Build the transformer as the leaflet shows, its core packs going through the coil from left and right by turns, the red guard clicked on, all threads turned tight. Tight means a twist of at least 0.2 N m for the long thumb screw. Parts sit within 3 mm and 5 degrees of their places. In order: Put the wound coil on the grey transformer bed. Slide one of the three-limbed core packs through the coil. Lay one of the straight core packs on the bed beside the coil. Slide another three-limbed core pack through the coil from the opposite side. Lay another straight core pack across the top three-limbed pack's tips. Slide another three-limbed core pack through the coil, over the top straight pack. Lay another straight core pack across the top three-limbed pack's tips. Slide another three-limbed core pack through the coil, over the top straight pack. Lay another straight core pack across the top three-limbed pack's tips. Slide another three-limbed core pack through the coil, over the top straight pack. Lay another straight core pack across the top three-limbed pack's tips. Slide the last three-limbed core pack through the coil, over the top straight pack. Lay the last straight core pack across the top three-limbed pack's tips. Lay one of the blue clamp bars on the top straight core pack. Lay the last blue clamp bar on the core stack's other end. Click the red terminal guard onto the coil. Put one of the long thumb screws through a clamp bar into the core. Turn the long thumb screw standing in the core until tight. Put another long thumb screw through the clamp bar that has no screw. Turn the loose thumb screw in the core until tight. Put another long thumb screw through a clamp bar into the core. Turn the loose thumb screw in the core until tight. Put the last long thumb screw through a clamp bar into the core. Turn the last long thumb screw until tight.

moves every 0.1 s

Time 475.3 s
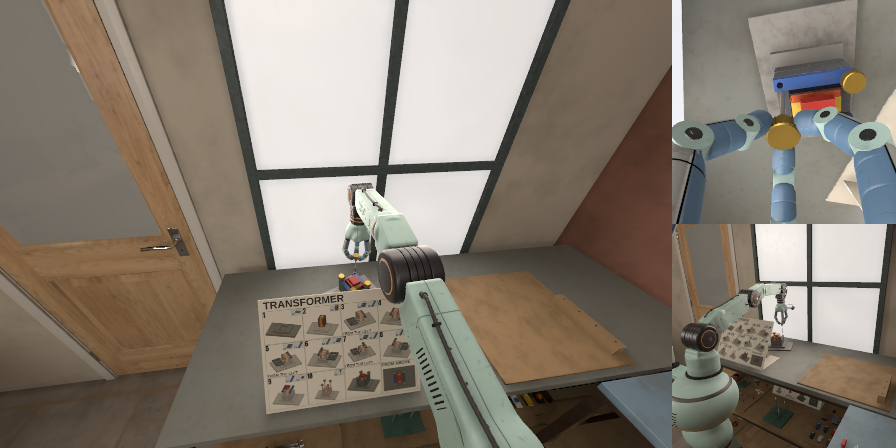C532 R517636414499600498488498401019t500482646i515508646m485508646e536576330

R500503500500499500500
hold
R500500500
hold
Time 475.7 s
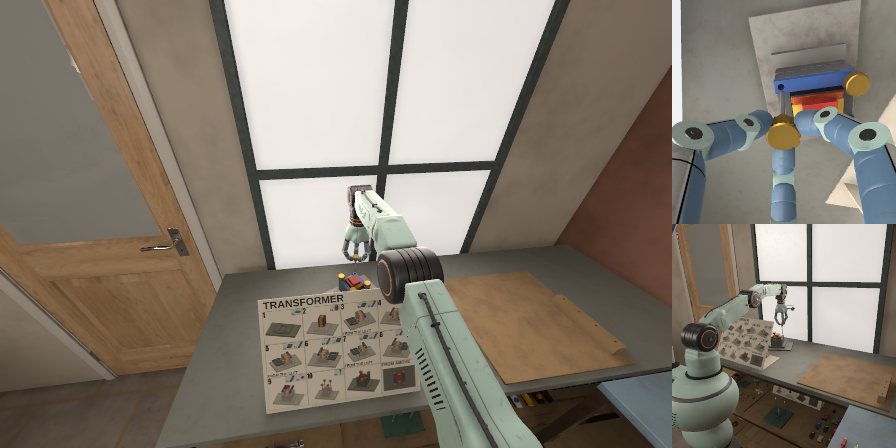C532 R517637415499600498489498401019t500482646i515508646m485508646e536577330

hold
hold
R501501500m519486487
R501503501501500501500
R501503501
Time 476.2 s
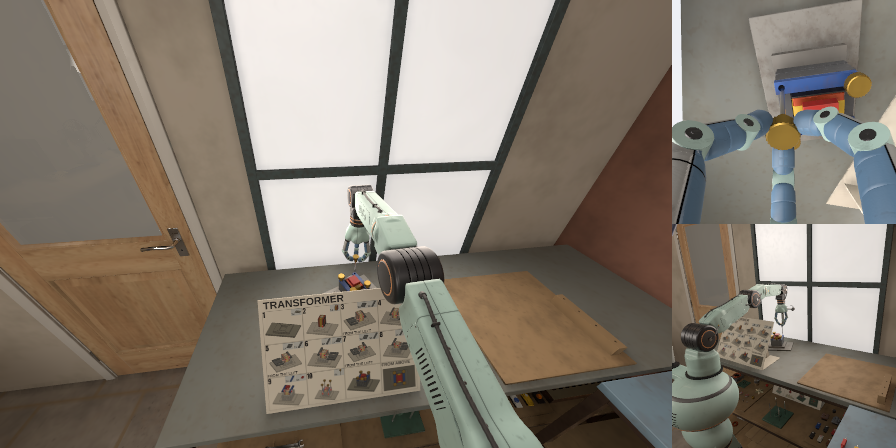C532 R517638415498600499489498401019t500482646i515508646m485508646e536576330

R501502501
R500504500
R500505500
R500505501
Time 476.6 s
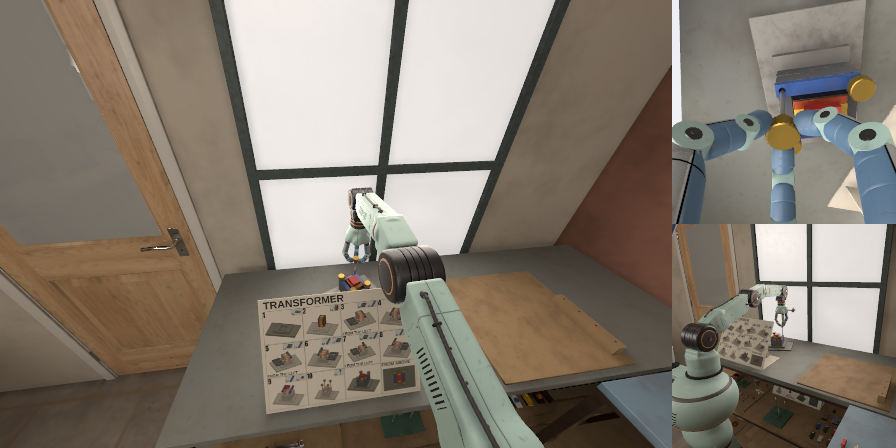C532 R517640415498600499489499401019t500482646i515508646m485508646e537576330

R500505501
R500505500
R500505500499500500500
R500505500
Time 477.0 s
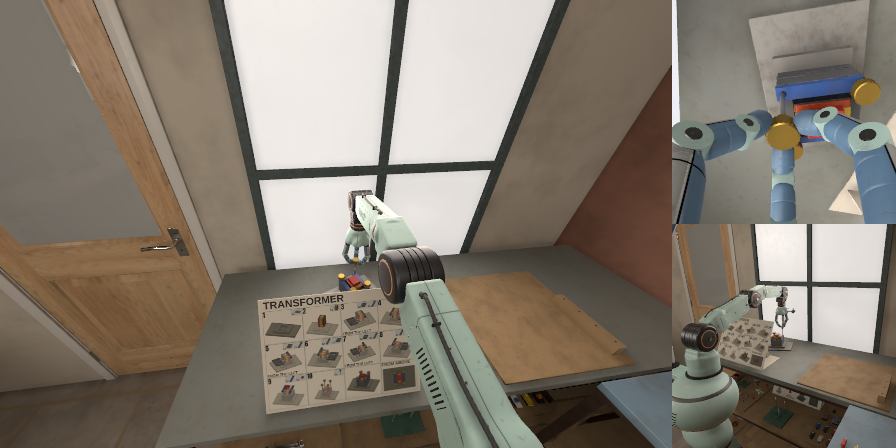C532 R517642415498600499489498401019t500482646i515508646m485508646e537578331

R500506500
R500505500
R500505500
R500505500
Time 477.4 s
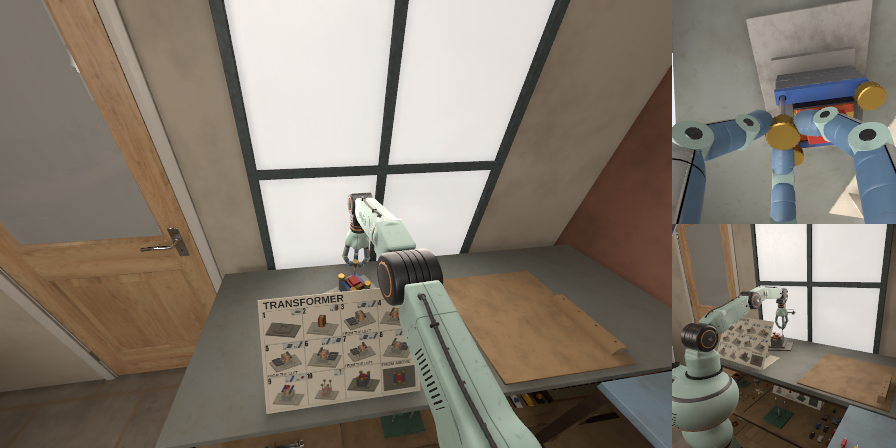C532 R517645415498600498489498401019t500482646i515508646m485508646e537579331

R500505500
R500505500
R500505500
R500505500
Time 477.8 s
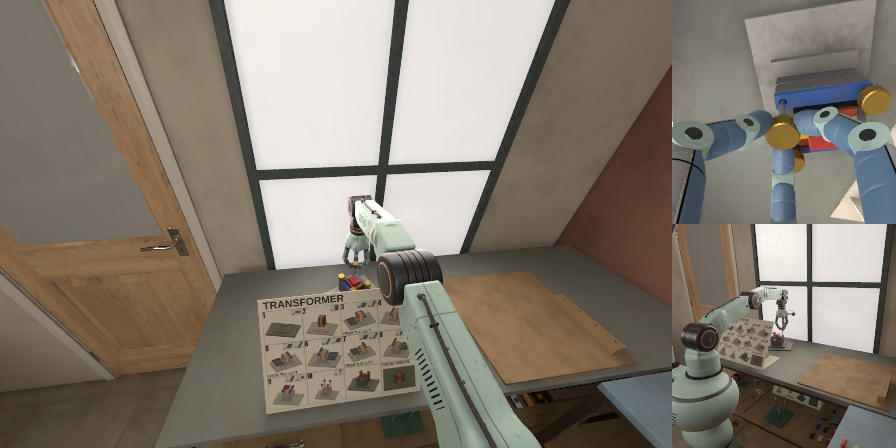C532 R517647415498600498489498401019t500482646i515508646m485508646e537579331

R500505500
R500505500
R500505501499500500500
R500505501
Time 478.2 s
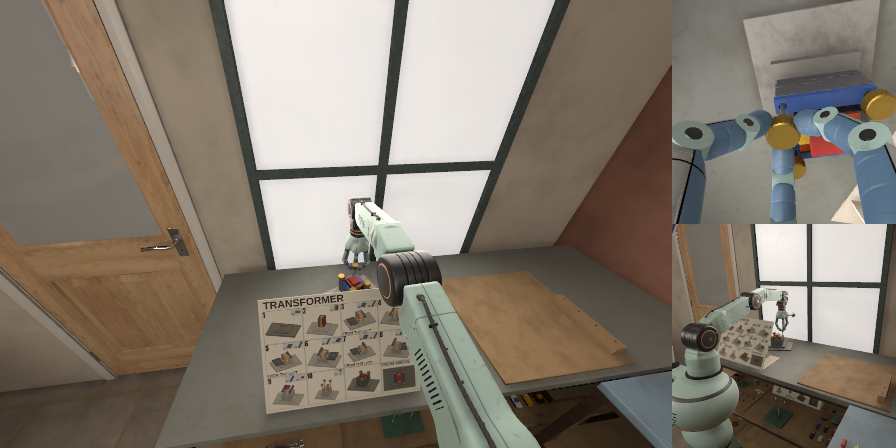C532 R517649415498600498489498401019t500482646i515508646m485508646e536581332

R500506500
R500505500
R500505500
R500505500
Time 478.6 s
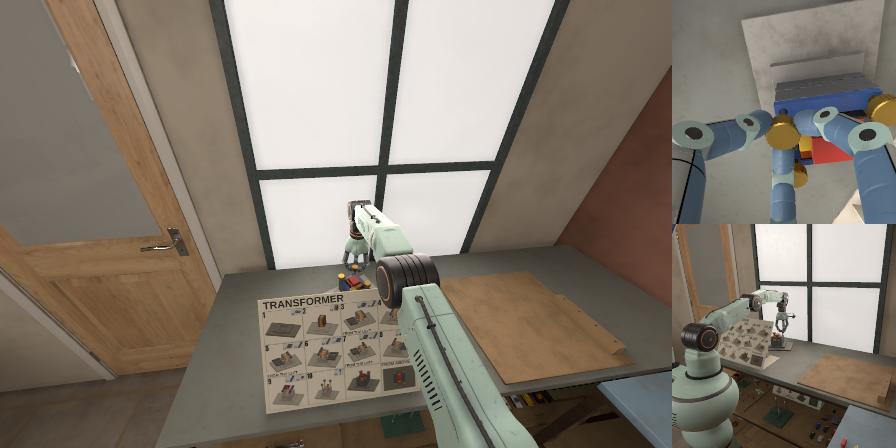C532 R517652415498600497489497401019t500482646i515508646m485508646e536582332

R500505500
R500505500
R500505500
hold
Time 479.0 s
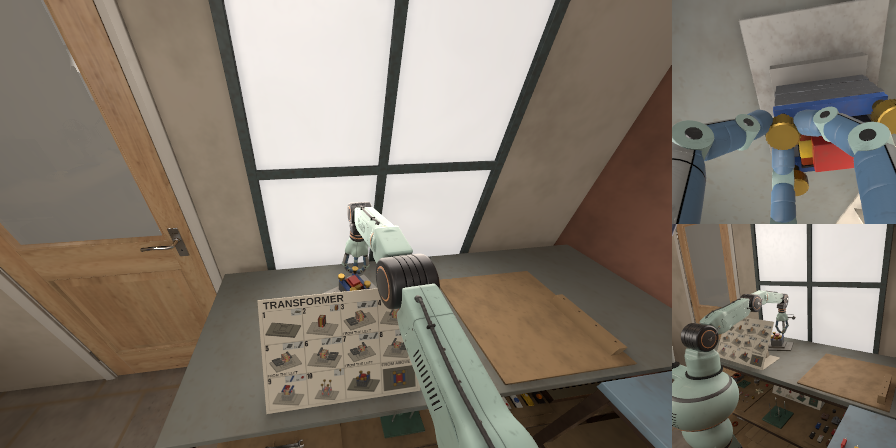C532 R517654415498600497489497401019t500483646i515509646m485509646e536583332

R500500500500500500500
R500500501
Ri481486487m521487487
hold
hold
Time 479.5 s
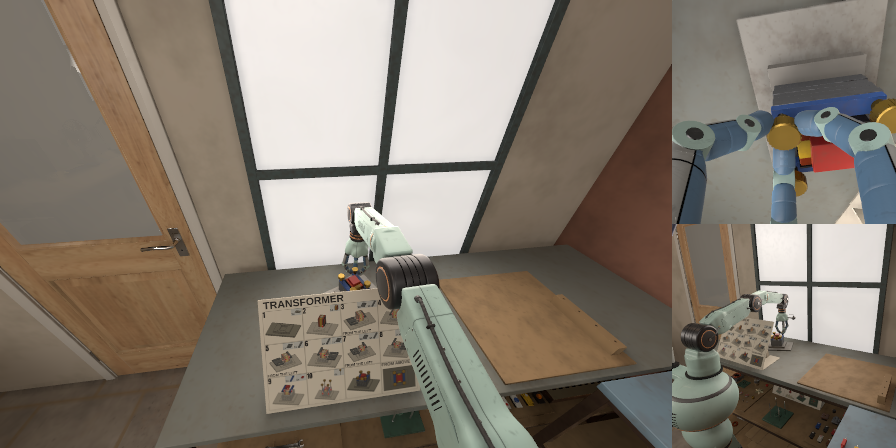C532 R517654415498600497489497401019t500483646i515509646m485509646e536583332

hold
Rt500515492i482487488m519487487
R500500502t500507497i491493495m510493495
Rt500499500i500500501m500500501
Rt500497500i502501500m498501500
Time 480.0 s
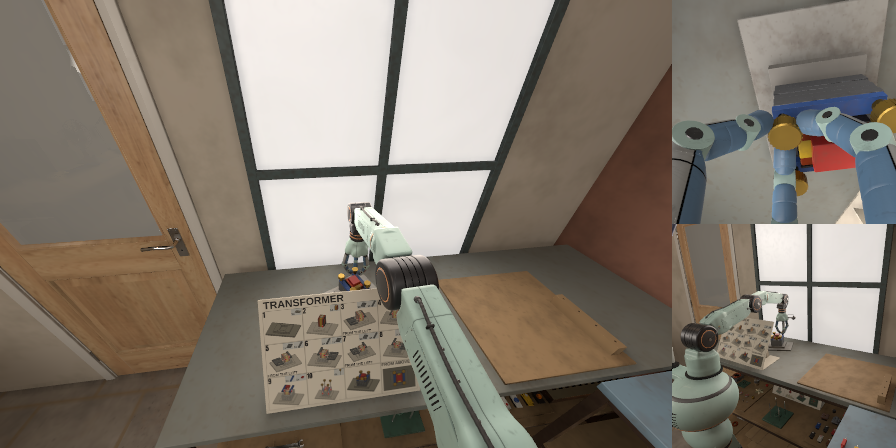C532 R517654415498600497489497401022t500482646i516511647m484510647e536584332

Rt500497500i502501500m498501500
hold
hold
R500497500501500499500i500499499m499500499
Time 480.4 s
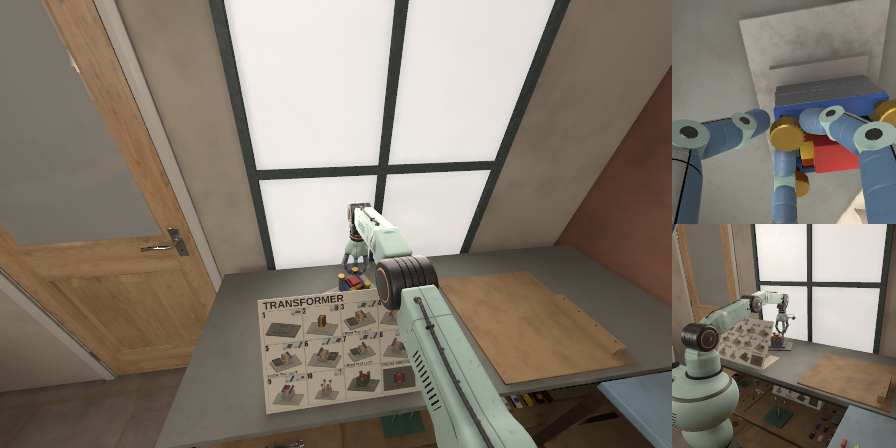C532 R517654415498600497489497401026t500480646i518512647m482511647e536584332

R500494499503499498500
R499491499503499498500
R499491499t500499500i500499500m500499500
R500494500t500501500i498499499m502498499
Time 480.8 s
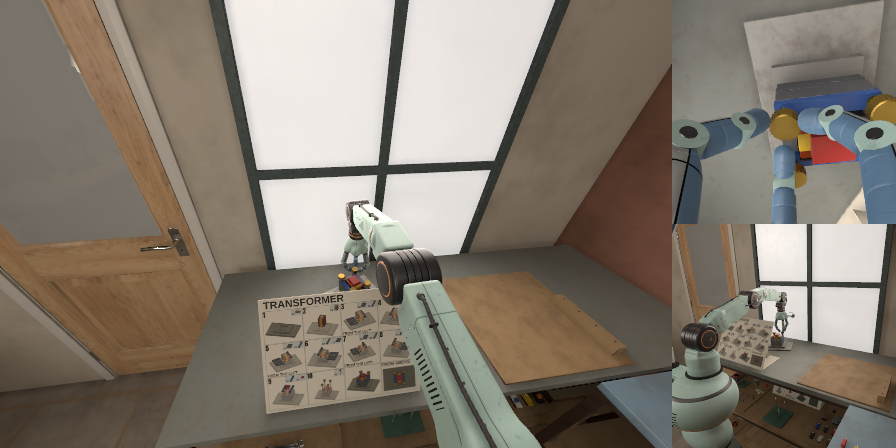C532 R517651415500600500489500401026t500479646i518510646m482511646e536578331

Rt500505498i493496497m507496497
Rt500501500i498499499m502499499
Rt500505498i494496497m506496497
Rt500499501i501500501m499500501
Rt500504498i495497498m505497498
Rt500497502i504502503m496503503
Rt500502499i497499499m503499499
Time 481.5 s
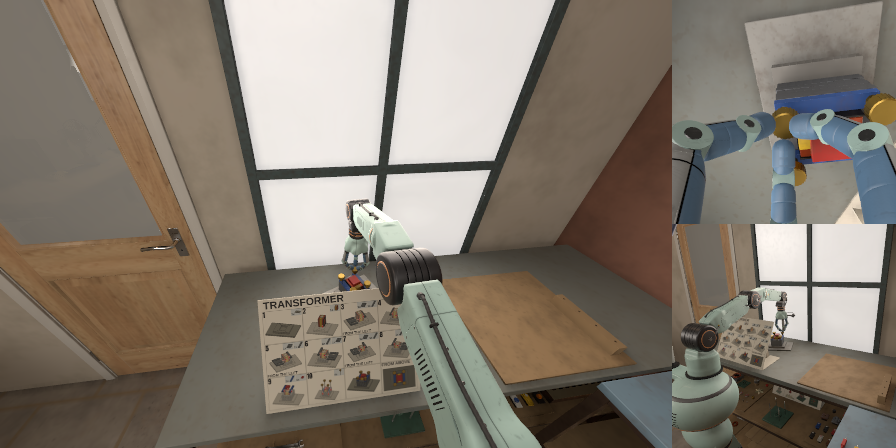C532 R517650415500600500489500401013t500484644i512507644m488507644e536578331

R500503500t500496502i504502502m496502502
R500506500t500498502i502501502m498501502
R500507500t500499501i501501501m498501501
R499507500t500505498i496498499m506497498
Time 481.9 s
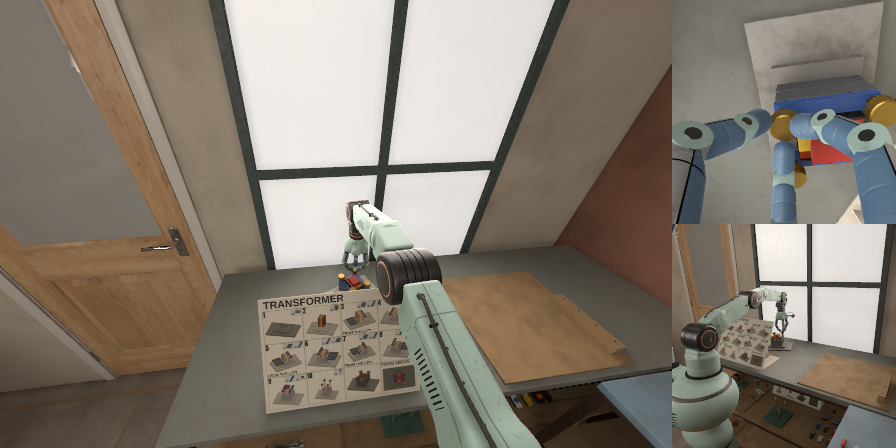C532 R517651415500600500489500401017t500481647i512507644m485509646e536578331

R499508501500514500500t500511495i491494496m513493493
R499507501500536500500t500507497i493496498m510495495
R499507502500549500500t500504498i493497498m509494495
R501506501500554500500t500503499i496499499m508493496
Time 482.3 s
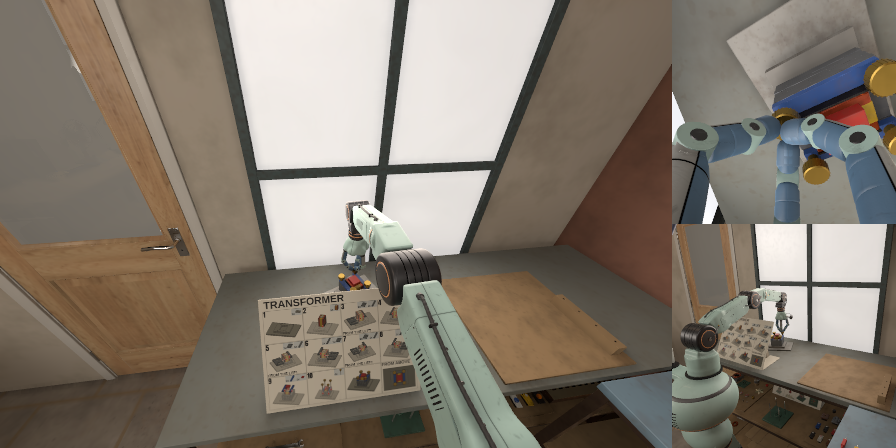C532 R517652415500600500456500410005t500488643i506503641m490510644e536578331

R501505500500554500500t500503499i497498498m507491495
R501505500500553499500t500504499i496498498m508490495
R500505500500555499500t500505498i496498497m509490494
R500505500500554500500
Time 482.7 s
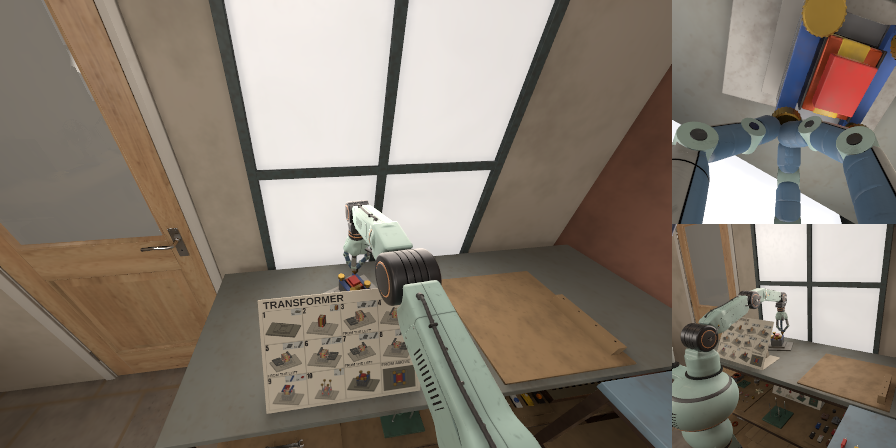C532 R517652416501600501402501480003t500488643i503502640m491510644e535578331

R500505500500554500500
R500505499499554500500
R499505499500554500500
R499505500500555500500
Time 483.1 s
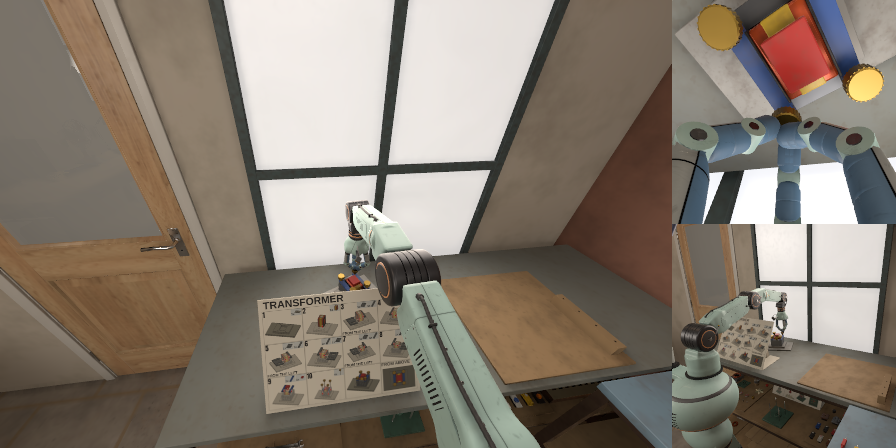C532 R518652415501600500418501558002t500488643i502501640m491510644e535578331

R499505500500554501500
R498505500500553501500
R498505500500554500500
R498505501500554500500
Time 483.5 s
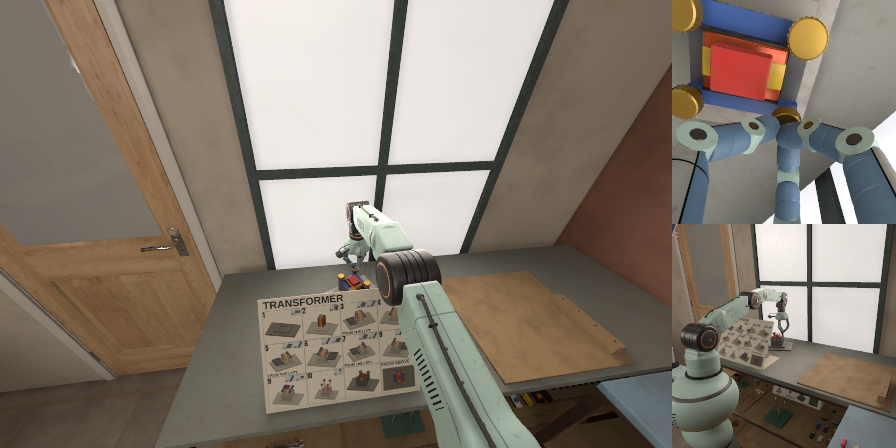C532 R518652415500600500486501599002t500488643i502501639m491509644e535579331

R498505501501554500500
R498505502501554500500
R498505502500555500500
R498505502500555500500
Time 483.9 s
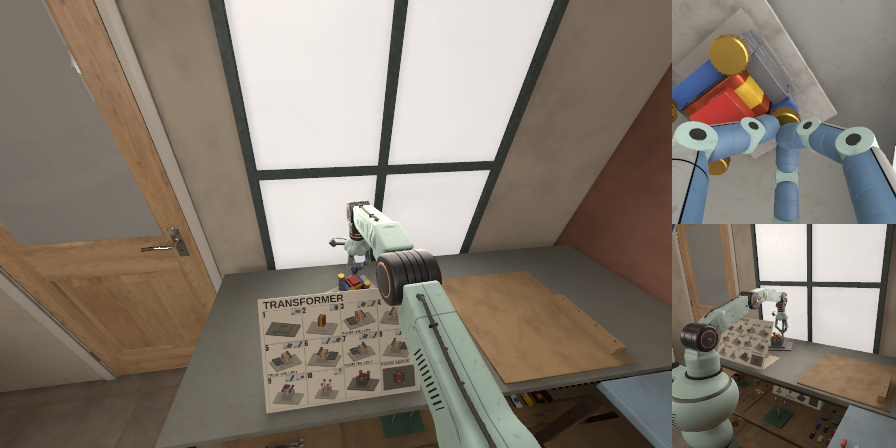C532 R518652415500600499563501578002t500488643i502501639m490509644e536579332

R498505503501554500500
R498505503501554499500
R499505503501553499500
R499505503501554500500
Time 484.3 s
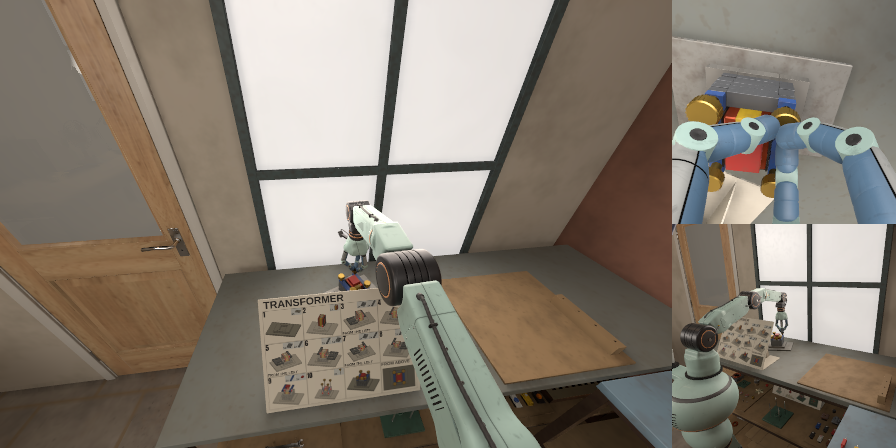C532 R517652415500600500600500508002t500488643i502501639m490509644e536578331

R500505503501554500500
R500505503501554500500
R500505503500554499500
R501505503500555499500
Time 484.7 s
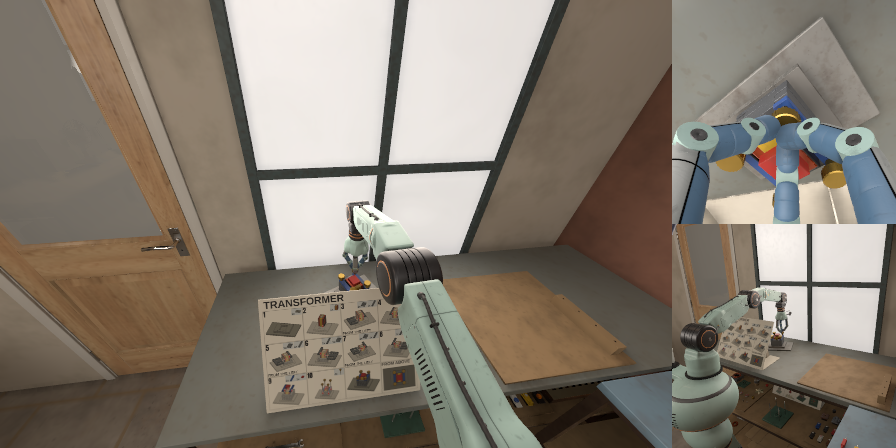C532 R517652415500600500574500433002t500488643i501501639m490509644e536578331

R501505503501540499500
R501505502501518500500
hold
hold
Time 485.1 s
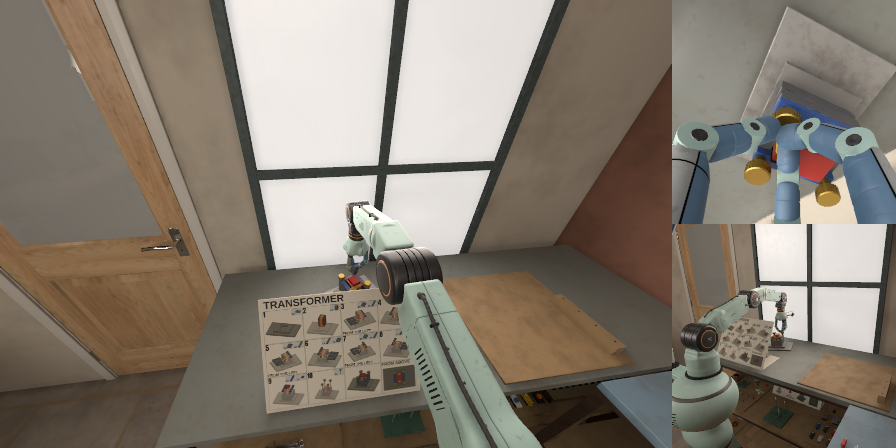C532 R517652415499600501545501411002t500488643i501502639m490510644e536577331

R502501502i499499500
R502497502500497499500t500501499i504501502m505493496
R502497502500478500500t500495502i512506506m497498500
R501497502500457500500t500490504i516509507m492501502
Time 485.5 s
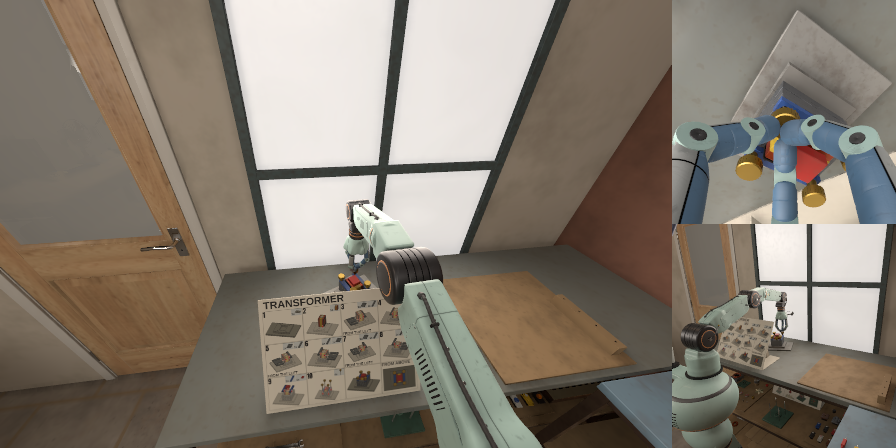C532 R517651415500600500565501424007t500486644i508505643m489507644e536577330

R501499501500447500500i514508505m491504503
R500500500500446500500
R500500500500446500500t500498500m497502501
R500500500499446500500
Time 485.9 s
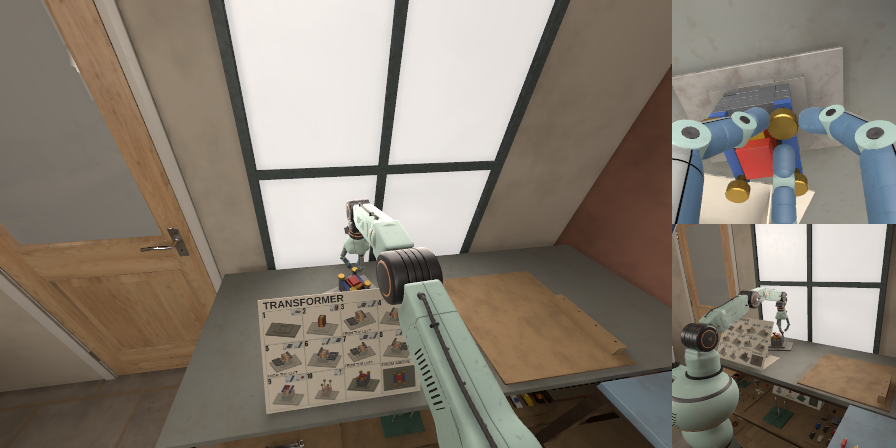C532 R517650415500600501599500486026t500479647i518511646m482511647e536577331

R500500500499447500500
R500501500500446501500
R500500500500447501500
R500500500499446500500
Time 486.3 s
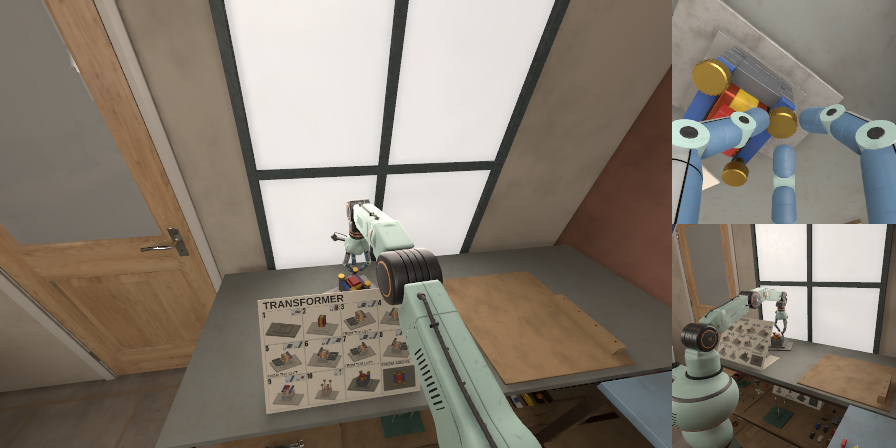C532 R517650415500600500571500570027t500479646i519511646m481511647e536578331

R500501500499446500500
R500500500500446500500
R500500500500447500500
R500500500500447501500
